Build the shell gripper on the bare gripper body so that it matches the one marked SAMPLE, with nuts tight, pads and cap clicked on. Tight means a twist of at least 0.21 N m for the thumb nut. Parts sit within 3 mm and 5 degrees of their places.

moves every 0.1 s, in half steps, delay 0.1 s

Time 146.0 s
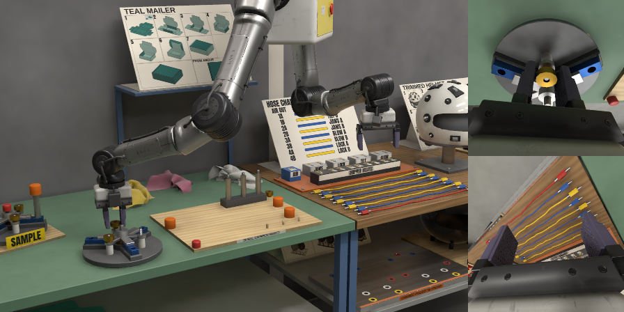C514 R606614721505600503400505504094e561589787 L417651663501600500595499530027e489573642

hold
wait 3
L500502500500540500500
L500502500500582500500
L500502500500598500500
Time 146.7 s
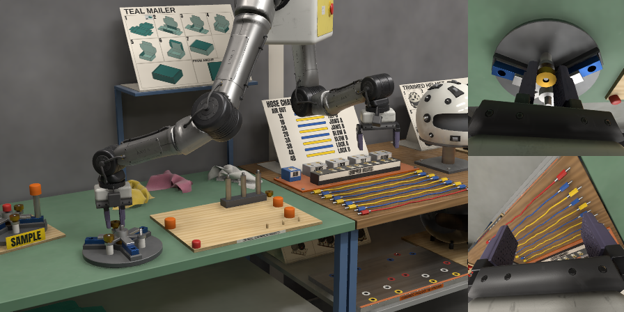C514 R606614721505600503400505504094e561589787 L417651663501600500598499519026e489572641

L500502500500600500500
L500502500500600500500
L500502500500600500500
L500502500502600501500
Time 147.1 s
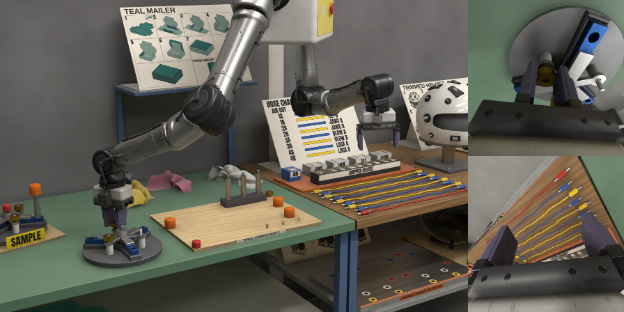C514 R606614721505600503400505504094e561589787 L417651663501600500586499450026e484567636

L500502500502600501500
L500502500500602500500
L499500502500602500500
L499500502502600501500
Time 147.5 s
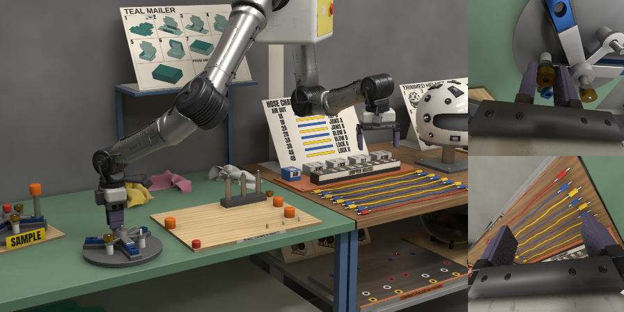C514 R606614721505600503400505504094e561589787 L417651663500600500530500405026e480563633

L499500502503592499514
L499500502501558498508
L499500502500522500500
hold
